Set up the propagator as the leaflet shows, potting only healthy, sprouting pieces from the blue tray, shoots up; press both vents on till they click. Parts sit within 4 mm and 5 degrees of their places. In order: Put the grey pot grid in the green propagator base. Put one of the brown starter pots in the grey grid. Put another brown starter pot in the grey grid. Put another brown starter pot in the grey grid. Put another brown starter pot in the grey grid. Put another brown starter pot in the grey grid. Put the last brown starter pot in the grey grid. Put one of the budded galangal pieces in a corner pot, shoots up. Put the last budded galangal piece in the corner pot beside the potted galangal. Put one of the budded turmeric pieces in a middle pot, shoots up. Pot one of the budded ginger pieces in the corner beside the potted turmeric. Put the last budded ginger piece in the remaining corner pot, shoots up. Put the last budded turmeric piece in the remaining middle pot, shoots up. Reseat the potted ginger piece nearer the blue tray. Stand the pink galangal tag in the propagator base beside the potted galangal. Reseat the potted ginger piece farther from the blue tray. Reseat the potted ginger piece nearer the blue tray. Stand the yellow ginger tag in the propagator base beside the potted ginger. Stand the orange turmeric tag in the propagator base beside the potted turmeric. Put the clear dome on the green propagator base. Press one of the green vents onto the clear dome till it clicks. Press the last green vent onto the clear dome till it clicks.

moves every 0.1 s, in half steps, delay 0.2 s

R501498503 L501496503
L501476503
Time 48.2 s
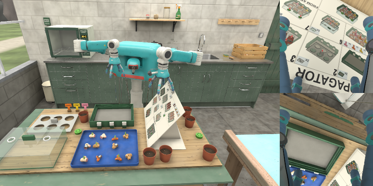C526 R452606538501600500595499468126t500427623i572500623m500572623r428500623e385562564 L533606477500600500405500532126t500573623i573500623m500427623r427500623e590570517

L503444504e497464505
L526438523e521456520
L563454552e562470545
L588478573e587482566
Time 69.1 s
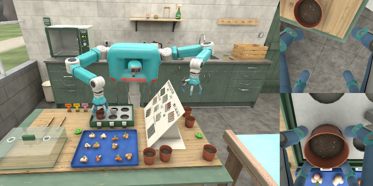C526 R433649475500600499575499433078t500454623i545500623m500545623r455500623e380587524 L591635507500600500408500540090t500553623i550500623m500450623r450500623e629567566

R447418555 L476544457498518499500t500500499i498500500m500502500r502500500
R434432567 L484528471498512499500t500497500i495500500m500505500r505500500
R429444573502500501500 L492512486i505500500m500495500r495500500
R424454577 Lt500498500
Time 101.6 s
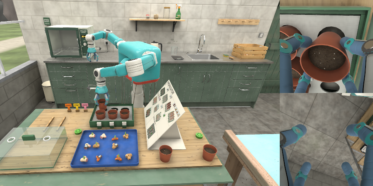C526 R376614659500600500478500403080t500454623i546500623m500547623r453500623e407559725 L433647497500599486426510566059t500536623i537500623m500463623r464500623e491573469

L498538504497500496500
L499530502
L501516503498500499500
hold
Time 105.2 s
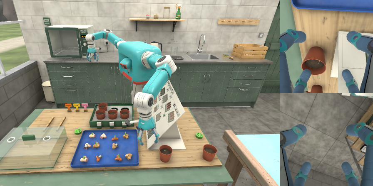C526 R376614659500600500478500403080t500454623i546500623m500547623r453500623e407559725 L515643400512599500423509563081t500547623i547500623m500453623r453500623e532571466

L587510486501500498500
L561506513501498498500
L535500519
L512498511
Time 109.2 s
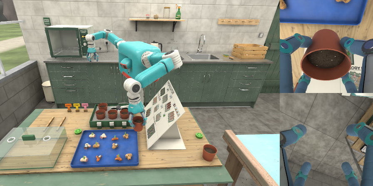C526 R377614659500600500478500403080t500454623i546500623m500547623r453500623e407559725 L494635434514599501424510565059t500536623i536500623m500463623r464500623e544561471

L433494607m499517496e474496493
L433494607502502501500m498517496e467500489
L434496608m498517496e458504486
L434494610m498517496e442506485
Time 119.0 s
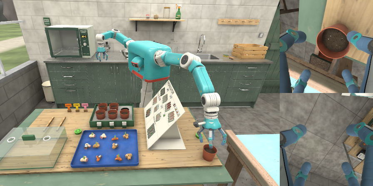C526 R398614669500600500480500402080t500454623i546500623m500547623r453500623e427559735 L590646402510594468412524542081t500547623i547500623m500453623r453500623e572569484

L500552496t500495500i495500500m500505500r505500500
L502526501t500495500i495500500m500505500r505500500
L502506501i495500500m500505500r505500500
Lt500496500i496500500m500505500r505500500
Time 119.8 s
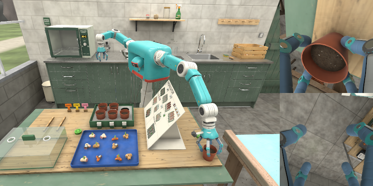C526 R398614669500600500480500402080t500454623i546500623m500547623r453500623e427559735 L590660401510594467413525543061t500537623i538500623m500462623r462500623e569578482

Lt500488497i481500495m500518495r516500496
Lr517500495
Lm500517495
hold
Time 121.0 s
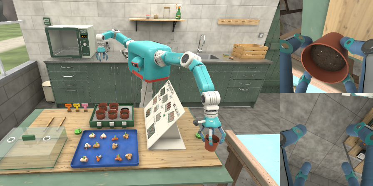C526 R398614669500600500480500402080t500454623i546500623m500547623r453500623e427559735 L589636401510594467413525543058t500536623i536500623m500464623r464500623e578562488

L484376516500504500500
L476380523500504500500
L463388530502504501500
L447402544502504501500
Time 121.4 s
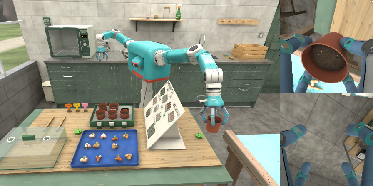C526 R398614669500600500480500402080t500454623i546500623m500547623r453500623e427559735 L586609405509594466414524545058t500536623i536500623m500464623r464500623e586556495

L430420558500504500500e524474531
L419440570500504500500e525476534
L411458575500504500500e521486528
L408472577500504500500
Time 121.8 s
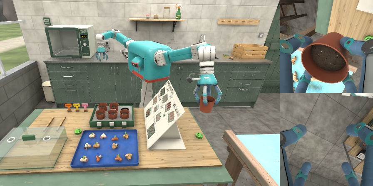C526 R398614669500600500480500402080t500454623i546500623m500547623r453500623e427559735 L573589415508594466416524548058t500536623i536500623m500464623r464500623e591551502

L407486579502504501500
L404498580502506501500
L406506581502506501500
L407518579
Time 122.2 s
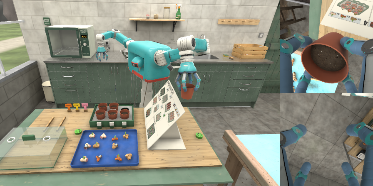C526 R398614669500600500480500402080t500454623i546500623m500547623r453500623e427559735 L552584433507594465417525551058t500536623i536500623m500464623r464500623e593549505

L408530577502504501500e485508481
L411540575502504501500
L414546574502504501500
L417554573502504501500
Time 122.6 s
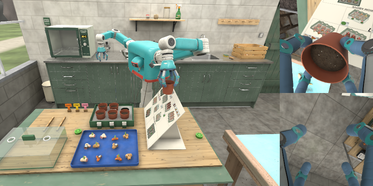C526 R398614669500600500480500402080t500454623i546500623m500547623r453500623e427559735 L532590450506594465419525553058t500536623i536500623m500464623r464500623e590550502

L419560570501504503500
L422566567502504501500
L424570568502506501500
L425570566
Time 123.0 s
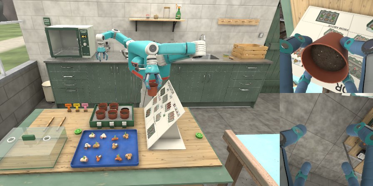C526 R398614669499600500480500402080t500454623i546500623m500547623r453500623e427559736 L513603465505594466421525556058t500536623i536500623m500464623r464500623e580553493

L425568566500504500500
L425570566500504500500
L423570565500504500500e396548461
L425570566500504500500e390548472
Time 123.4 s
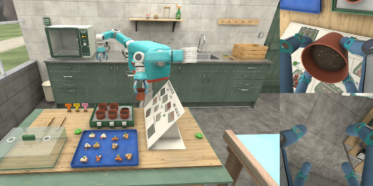C526 R399614669499600500480500402080t500454623i546500623m500547623r453500623e427559736 L496619480504594466423525559058t500536623i536500623m500464623r464500623e561563482

L425568566499504502500e386552483
L433570561499504502500
L443568551500504500500
L467558532
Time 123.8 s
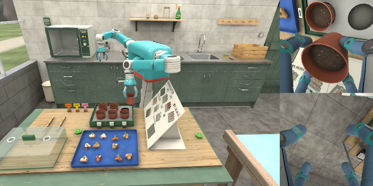C526 R398614669500600500480500402080t500454623i546500623m500547623r453500623e427559736 L479635494503594465424525561058t500536623i536500623m500464623r464500623e537574478

L487546516
L497524505501502503500
Li484501496m501516496r516501496
Li484501496m501516496r516501496
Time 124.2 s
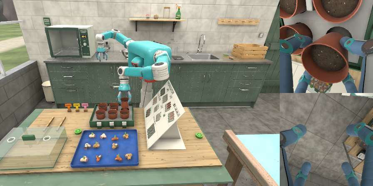C526 R398614669500600500480500402080t500454623i546500623m500547623r453500623e427559736 L472647500503594465425525562058t500536623i536500623m500464623r464500623e529582478

Li483501496m501516496r516501496
L502500501i483501496m501516496r516501496
L503518499i483501496m501516496r516501496
L503536499503500499500i484501496m501516496r516501496
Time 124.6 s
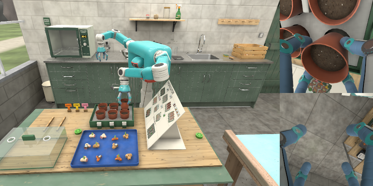C526 R398614669500600500480500402080t500454623i546500623m500547623r453500623e427559736 L472647500502594465426524562058t500536623i536500623m500464623r464500623e529582478

L503538499i484501496m501516496r516501496
L502530501503500499500i484501496m501516496r516501496
L502514501i484501496m501516496r516501496
Li484501496m501516496r516501496
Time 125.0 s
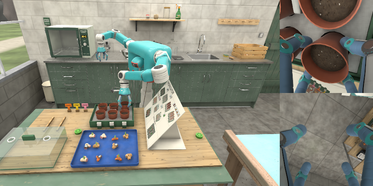C526 R398614669500600500480500402080t500454623i546500623m500547623r453500623e427559736 L473655500502594467426524563058t500536623i536500623m500464623r464500623e529586478

Li484501496m501516496r516501496
Li484501496m501516496r516501496
L502498501t500492498i487501497m501512497r512501497
Lt500497499i496500499m500504499r504500499
L502500501t500501500i501500500m500499500r499500500
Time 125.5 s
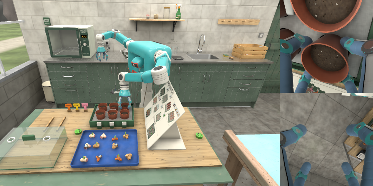C526 R398614669500600500480500402080t500454623i546500623m500547623r453500623e427559736 L473656500502594467426524563059t500536623i536500623m500464623r464500623e529586478

Lt500502500i502500500m500498500r498500500
Lt500503500i503500500m500497500r497500500
Lt500504500i504500500m500496500r496500500
L500496500t500510500i510500500m500490500r489500500
Lt500509500
L502490501r493500500
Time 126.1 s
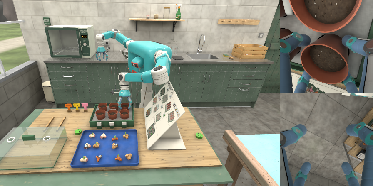C526 R398614669500600500480500402080t500454623i546500623m500547623r453500623e427559736 L473656500503594467426524563070t500542623i542500623m500458623r458500623e529587478

L503466499t500503500
L505436496506500501500
L514414483520500502500
L530410466531500501500
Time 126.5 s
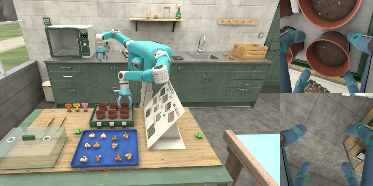C526 R398614669500600500480500402080t500454623i546500623m500547623r453500623e427559736 L473649499502595469426522563083t500548623i548500623m500452623r452500623e531582478

L548438446535498503500
L558480436533500502500
L547508448524500502500
L529518468515500501500
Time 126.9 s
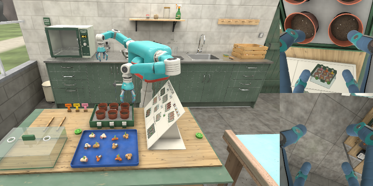C526 R399614669500600500480500402080t500454623i546500623m500547623r453500623e427559735 L482637489501600493425505566083t500548623i548500623m500452623r452500623e551571478

L514512487
L505502496
hold
hold
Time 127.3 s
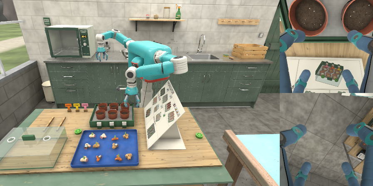C526 R398614669500600500480500402080t500454623i546500623m500547623r453500623e427559736 L486640485500600500425500567083t500548623i548500623m500452623r452500623e556571479

hold
B507500495
B518500486
B529499474
L489502499 B540499464
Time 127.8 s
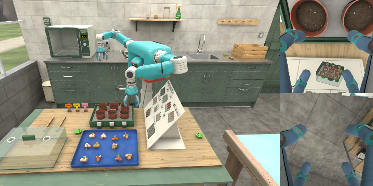C526 R397613669499600500479500402080t500454623i546500623m500547623r453500623e425559735 L482639484500600499426500567083t500548623i548500623m500452623r452500623e551571477

R497500501 B550499458
B557498452
L498498499 B562496449
B563495448
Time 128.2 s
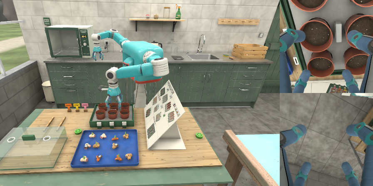C526 R384613673499600500468500405080t500454623i546500623m500547623r453500623e420559735 L447640480500600499434500575083t500548623i548500623m500452623r452500623e515571465

B561495452
B558494461
B551493474
B542492485
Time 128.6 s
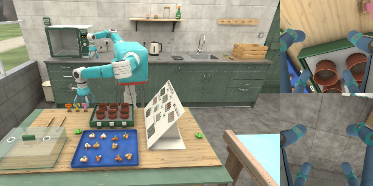C526 R371613683500600500452500413080t500454623i546500623m500547623r453500623e418559737 L398640481500600500449500586083t500548623i548500623m500452623r452500623e463571454

R502498501 L506496501 B532491497
B519491507
hold
hold
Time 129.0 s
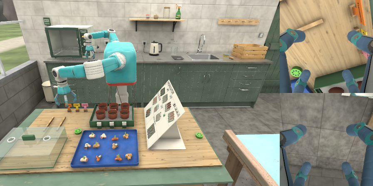C526 R361614687500600500445500416080t500454623i546500623m500547623r453500623e414559738 L375640484501600499455501590083t500548623i548500623m500452623r452500623e438571452

L504496500
hold
hold
hold
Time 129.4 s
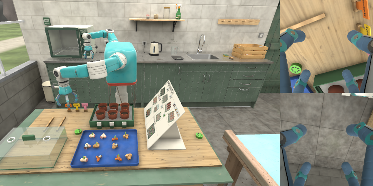C526 R360614685500600500447500415080t500454623i546500623m500547623r453500623e410559737 L378640482500600499453500588083t500548623i548500623m500452623r452500623e442571452

hold
hold
hold
L516500470500498500500t500498500i498500500m500502500r502500500 B500500500
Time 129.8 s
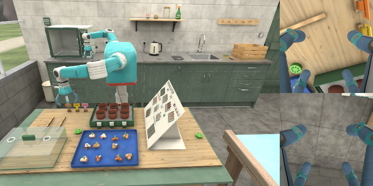C526 R360614684500600500448500415080t500454623i546500623m500547623r453500623e410559737 L379640482500600499453500588083t500548623i548500623m500452623r452500623e442571452

L537500436500494500500t500489500i490500500m500510500r510500500
L555500412500492500500t500488500i488500500m500512500r512500500
L563500397500492500500t500488500i488500500m500512500r512500500
L564500391500490500500t500488500i488500500m500512500r512500500
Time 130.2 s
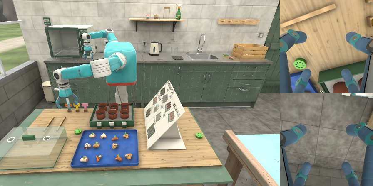C526 R360614684500600500448500415080t500454623i546500623m500547623r453500623e410559737 L386640470500600499450501586068t500540623i542500623m500458623r459500623e452566451

L563502389500490500500t500488500i488500500m500512500r512500500
L565502389500490500500t500488500i488500500m500512500r512500500
L565502389500490500500t500499500i498500500m500502500r502500500
L564502391500490500500t500495499i492500498m500508498r508500498
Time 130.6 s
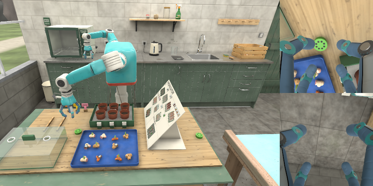C526 R360614684500600500448500415080t500454623i546500623m500547623r453500623e410559737 L400641445500600500443500582041t500526623i528500623m500472623r472500623e465559454

L565502389500490500500t500499500i497500500m500503500r503500500
L565502389500490500500t500494499i493500498m500507498r507500498
L564502391498490499500t500498501i499500501m500501501r501500501
L566504392498492499500t500498499i497500499m500503499r503500499
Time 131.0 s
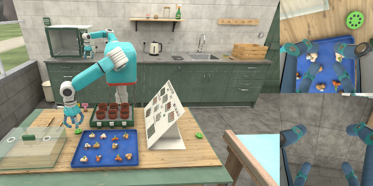C526 R360614684500600500448500415080t500454623i546500623m500547623r453500623e410559737 L414642421500600500437500578032t500523623i523500622m500477623r477500623e469556455

L565510394500492500500t500494498i491500497m500509497r509500497
L557530404500490500500t500498500i499500500m500502500r502500500
L546548420498492499500t500496499i495500498m500505498r505500498
L529552450498496499500t500504501i504500502m500495502r495500502
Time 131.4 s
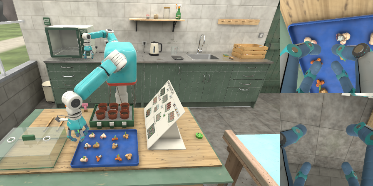C526 R360614684500600500448500415080t500454623i546500623m500547623r453500623e410559737 L427645398500600501432499573021t500518622i517500621m500483621r483500621e465563452

L514546478t500504501m500496502
L506526494i504500502
hold
L500498500
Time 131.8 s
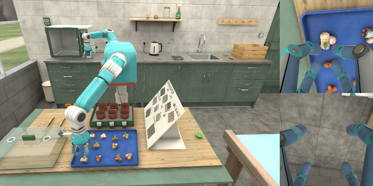C526 R360614684500600500448500415080t500454623i546500623m500547623r453500623e410559737 L431655391500600500430500572029t500521623i520500622m500479623r479500623e460572450

hold
L500500500t500496500i497500500m500504500r503500500
L498516499500498500500i496500500m500505500r504500500
L498532499t500495500i496500500m500505500e481520497
